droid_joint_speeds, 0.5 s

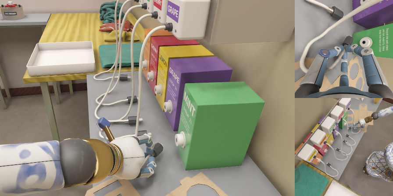R joints 55 74 62 104 -37 9 12, 640 70 46, 52 62 -59, 85 -32 41, 6, tips 0 -9 148, 10 6 144, -10 7 148. Torso joints 516. Camera 603 -339 474, 6 85 -53, 100 -5 4

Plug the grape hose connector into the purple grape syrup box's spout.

[-0.03, -0.13, -0.07, 0.14, 0.11, -0.24, 0.15, 1.00, 0.000, 0.000, 0.000, 0.000, 0.000, 0.000, 0.000, -0.002, 0.000, 0.000]
